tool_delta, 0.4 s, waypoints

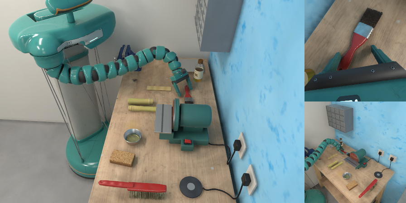R 214 947 1148, 39 80 -47, -77 0 -64, 92. Camera 1845, 0 67 74, 100 0 0

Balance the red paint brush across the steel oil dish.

R485513490496486507459
